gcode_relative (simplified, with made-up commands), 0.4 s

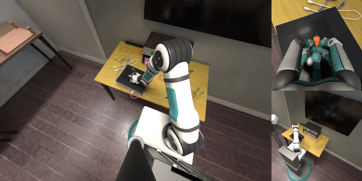R 462 435 843, 34 63 -70, 25 -78 -58, 17, tips 0 -22 146, 21 -7 147, 5 3 142, 12 -17 93, -6 -5 142. Base. Camera -2 212 1637, 39 16 -91, 37 -93 0

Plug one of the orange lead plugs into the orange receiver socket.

G91 G1 X0.0 Y0.0 Z0.0 A0.0 B0.0 C0.0 S16.3
M100 (middle) 0.8 0.4 1.7
M100 (little) -2.4 0.4 2.2
